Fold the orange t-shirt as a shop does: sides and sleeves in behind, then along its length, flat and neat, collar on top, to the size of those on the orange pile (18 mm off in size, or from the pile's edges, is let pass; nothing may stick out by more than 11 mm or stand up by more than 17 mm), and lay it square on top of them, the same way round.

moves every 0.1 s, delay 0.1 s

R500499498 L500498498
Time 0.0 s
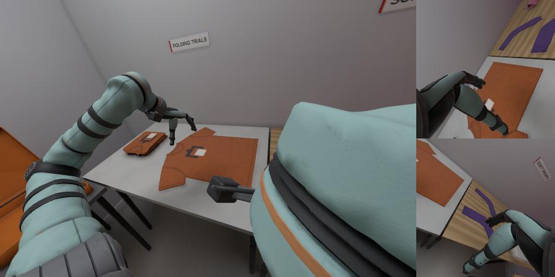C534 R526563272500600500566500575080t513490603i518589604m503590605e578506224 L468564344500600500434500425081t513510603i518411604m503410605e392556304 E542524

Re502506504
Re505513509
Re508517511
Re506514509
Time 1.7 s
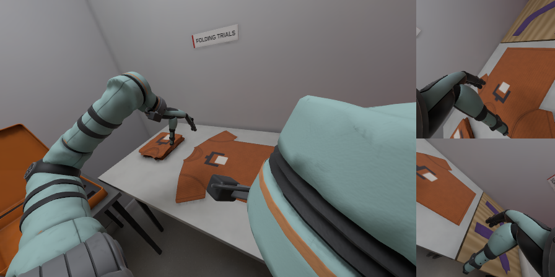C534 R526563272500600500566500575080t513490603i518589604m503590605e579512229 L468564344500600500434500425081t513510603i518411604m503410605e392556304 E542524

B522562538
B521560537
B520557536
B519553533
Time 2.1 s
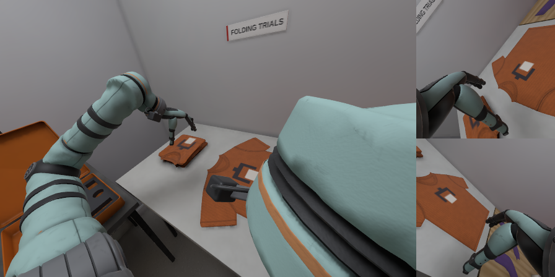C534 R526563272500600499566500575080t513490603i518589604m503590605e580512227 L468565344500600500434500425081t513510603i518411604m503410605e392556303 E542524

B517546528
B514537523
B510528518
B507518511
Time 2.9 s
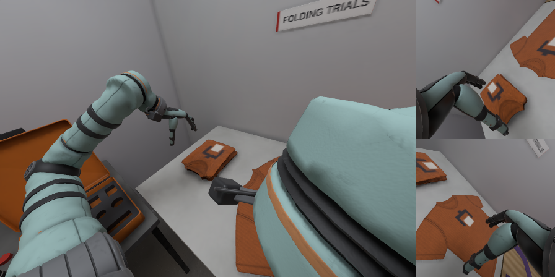C534 R526563271500600500566500575080t513490603i518589604m503590605e581512227 L469564343500600500434500425081t513510603i518411604m503410605e393556303 E542524

hold
hold
hold
hold
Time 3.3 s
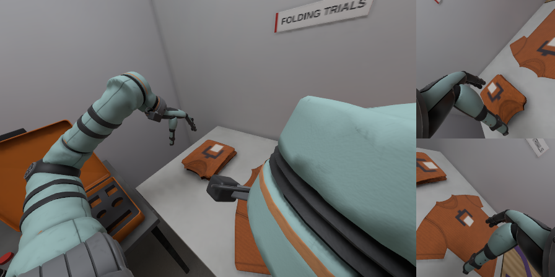C534 R526563272500600499566500575080t513490603i518589604m503590605e580512228 L468564344500600500434500425081t513510603i518411604m503410605e393556304 E542524

hold
hold
hold
R499494498e497489495 L499494498e499494499
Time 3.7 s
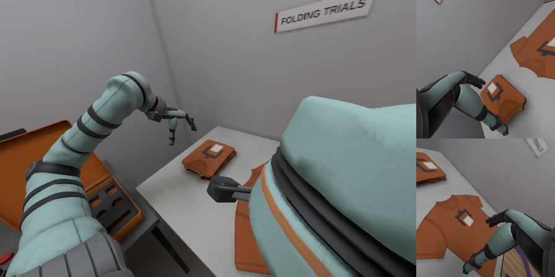C534 R526563272500600500566500575080t513490603i518589604m503590605e580512228 L468564344500600500434500425081t513510603i518411604m503410605e392556304 E542524

R499486497e492474487 L499486497e497484496
R499479496501500499500e490465484 L498478496501500499500e496473494
R499475496e490464484 L499473496e496468494
R499470498e490463483 L500469497e498464496
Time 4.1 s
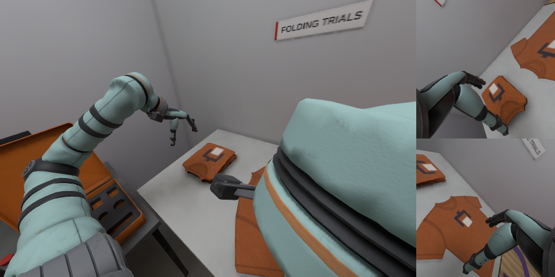C533 R528564274501600500566499575080t513490603i518589604m503590605e579507225 L470564346501600500434501425081t513510603i518411604m503410605e393555305 E542524

R501475499e492469487 L500475499e498468496
R501478500e493473490 L501478500e498471496
R501480500e494476492 L501480500e498473496
R501481499e494477492 L500480499e498474497
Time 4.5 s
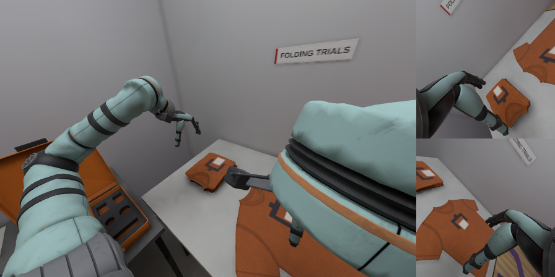C531 R532565279501600500566499575080t513490603i518589604m503590605e580505224 L476565352501600500434501425081t513510603i518411604m503410605e398553309 E542524

R501480498e494477493 L500480498e498475497
R500480498e494476493 L500480498e499473497
R500482499500500501500e494477494 L501482499500500500500e499473497
R501488500e495480497 L501487499e499476497
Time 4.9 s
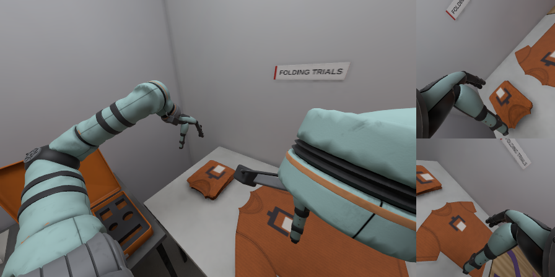C529 R536567283501600500566499575080t513490603i518589604m503590605e581504224 L480567356501600500433501425081t513510603i518411604m503410605e401552312 E542524

R502495500e496487499 L501494500e499487499
L501498500500500500500e501497501
hold
hold
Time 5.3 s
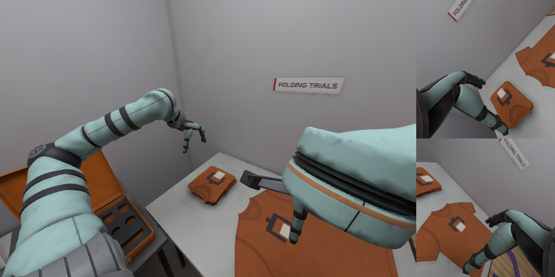C528 R539571287500600500567500575080t513490603i518589604m503590605e581505226 L482571359500600500433500426081t513510603i518411604m503410605e403552314 E542524

L500497498
E499501
E483516
E455542
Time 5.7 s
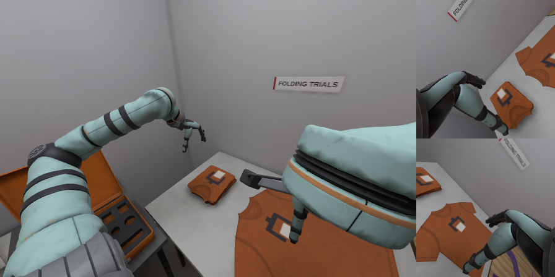C528 R539570286500600500567500575080t513490603i518589604m503590605e581505225 L482571359500600500433500425081t513510603i518411604m503410605e402552314 E542524

L500498498 E424572
E404590
E404590
E426569
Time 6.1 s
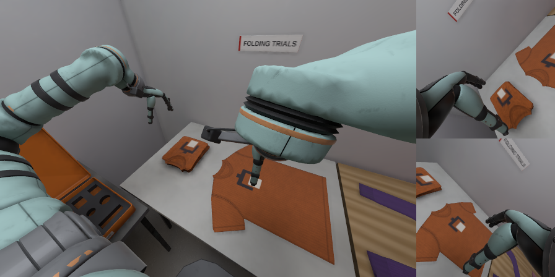C544 R521563295500600500545500589080t513490603i518589604m503590605e578497247 L447564350500600500455500411081t513510603i518411604m503410605e382544286 E527538

hold
hold
hold
hold
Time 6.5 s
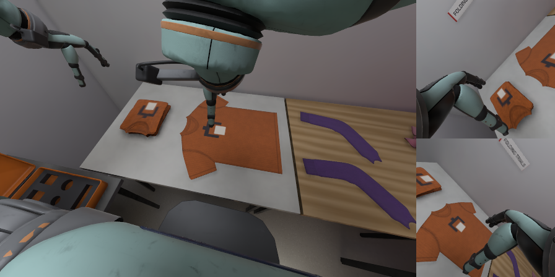C558 R503556300500600500521500598080t513490603i518589604m503590605e569491268 L417557335500600500479500402081t513510603i518411604m503410605e370538257 E512552

hold
hold
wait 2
R499501498498501502500
R496505498495503507500e501504504
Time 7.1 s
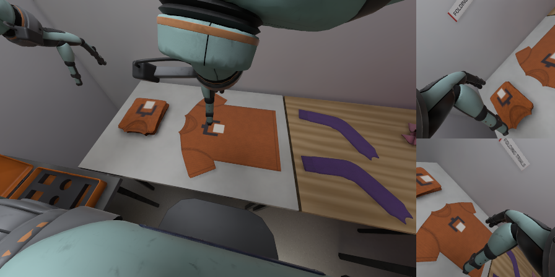C558 R502556300500600500521501598080t513490603i518589604m503590605e569491268 L417557335500600500479500402081t513510603i518411604m503410605e370538256 E512552

R492508497492505512500e503506505
R487511496488507517500e505510508
R482513495484510522500e507514511
R478513495481515527500e509518513
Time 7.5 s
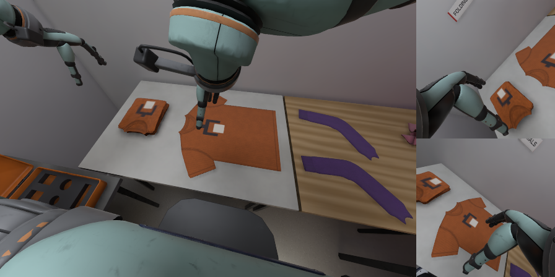C558 R496561299478597485528520594080t513490603i518589604m503590605e571494271 L417557335500600500479500402081t513510603i518411604m503410605e370538256 E512552

R474510496477520531500e511521514
R470505499472525536500e511523514
R468498505467531540500e515528515
R470491514462537542500e515531515
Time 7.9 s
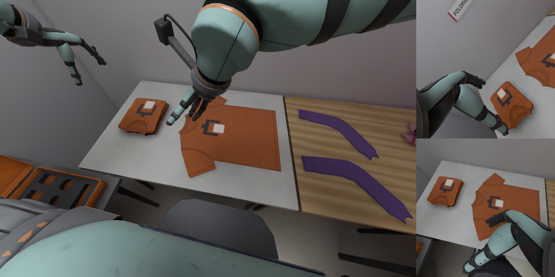C558 R482564298429564470533568565080t513490603i518589604m503590605e575502276 L417557335500600500479500402081t513510603i518411604m503410605e370538256 E512552

R476485528458542544500e516534514
R486482544454548546500e518538513
R501484560450551546500e518540511
R519492574448554547500
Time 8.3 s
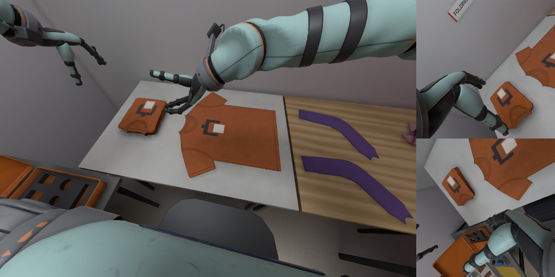C558 R471557311400502503502600503080t513490603i518589604m503590605e581516282 L417557335500600500479500402081t513510603i518411604m503410605e370538256 E512552

R539507583448557547500
R560524585448559547500
R580539581450560547500e517542500
R594543573453560548500e517542497
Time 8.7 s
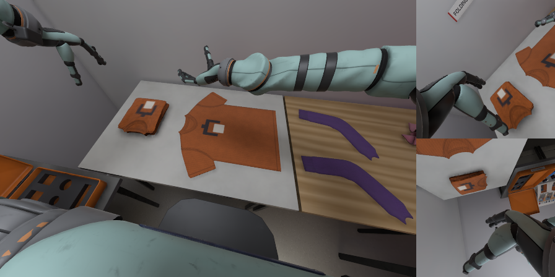C558 R493562354462487592415545471080t513490603i518589604m503590605e589534285 L417557335500600500479500402081t513510603i518411604m503410605e370538256 E512552

R600542560457557549500e517540494
R601546543460554548500e516537492
R598552526464551546500e514534490
R590557510468548543500e513532489
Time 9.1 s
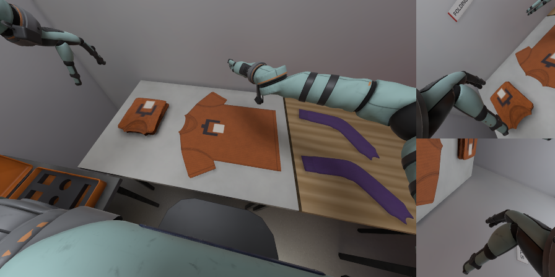C558 R538585377530550582413479545080t513490603i518589604m503590605e597550282 L417557335500600500479500402081t513510603i518411604m503410605e370538256 E512552

R579557496471545538500e511529489
R567554486474541534500e509526489
R555548480478537530500e508521489
R543541478481531525500e506518490
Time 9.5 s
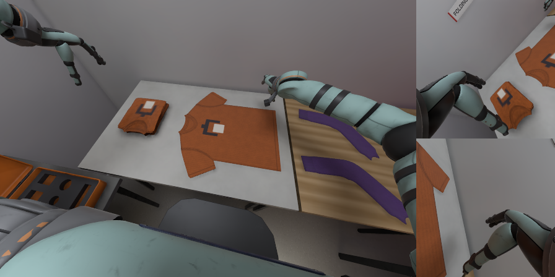C558 R570611374525592530476476594080t513490603i518589604m503590605e602563277 L417557335500600500479500402081t513510603i518411604m503410605e370539256 E512552

R532532479484525520500
R523524482488520515500
R515516487492514510500
R509508492495508506500
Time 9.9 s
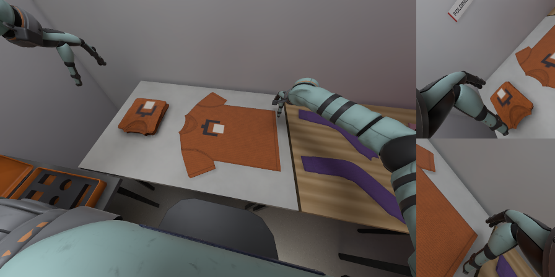C558 R581626365504600503515497599080t513490603i518589604m503590605e605569273 L416557335500600500479500402081t513510603i518411604m503410605e369539256 E512552

R504502496
hold
hold
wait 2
R500497498
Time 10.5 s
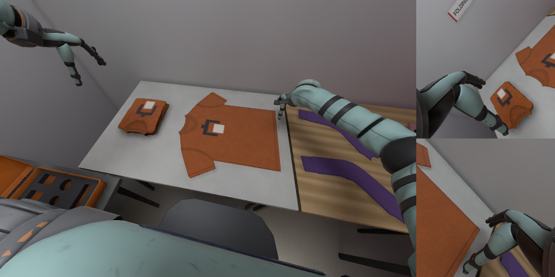C558 R583627364500600500519500598080t513490603i518589604m503590605e605570272 L417557335500600500479500402081t513510603i518411604m503410605e370539256 E512552

hold
R501497498
hold
hold
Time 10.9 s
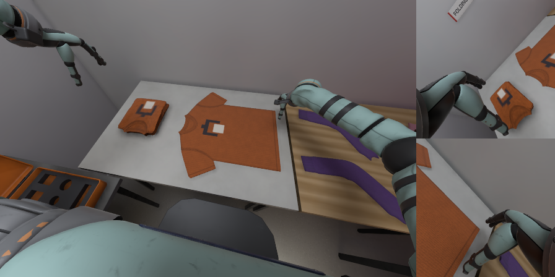C558 R583627363500600500519500598080t513490603i518589604m503590605e606570272 L417557335500600500479500402081t513510603i518411604m503410605e370539256 E512552

hold
L500499499
L496501503500498499500
L489506509500494496500e499510503
L483514516501491493500e498522505
L479524523501489490500e499529508
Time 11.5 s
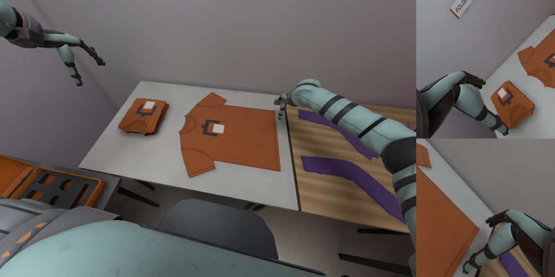C558 R583627363500600500519500598080t513490603i518589604m503590605e606570272 L414559337503600500483500401081t513510603i518411604m503410605e369541257 E512552

Re499500501 L479535529500488489500e501536512
L486548534499488489500e506543519
L499559538497489489500e513546528
L517567541496491491500e521548535
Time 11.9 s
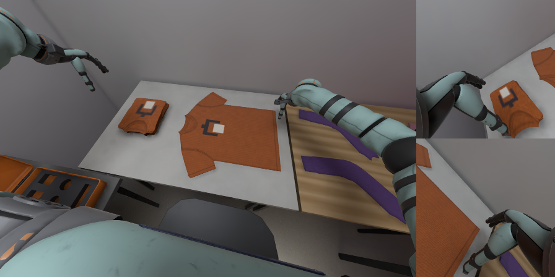C558 R583626363500600500519500598080t513490603i518589604m503590605e606570272 L406575350519598501501500400081t513510603i518411604m503410605e370556262 E512552

L538571542495495494500e531545543
L558569540496500498500e540539548
L575561536498504502500e547530549
L584551530500508506500e552520549
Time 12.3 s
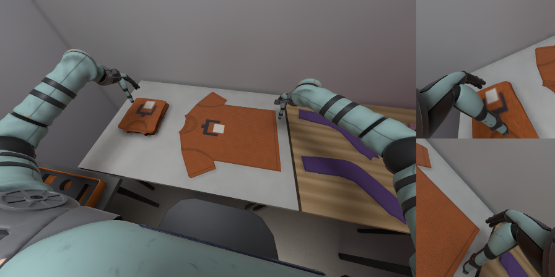C558 R583627363500600500519500598080t513490603i518589604m503590605e606570272 L421606368529595493508491401081t513510603i518411604m503410605e383574280 E512552

L586538524502510509500e555510545
L583526518505511511500e555503539
L573515513507512512500e551497532
L560507508508511511500e544495526
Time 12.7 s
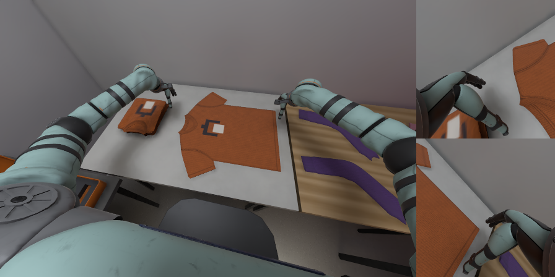C558 R583627363500600500519500598080t513490603i518589604m503590605e606570271 L457625380516598491495492401081t513510603i518411604m503410605e406580299 E512552

L545502505507509509500e534493518
L530500503505506507500e525494512
R499498499 L515498501503503503500e514497506
L505498500
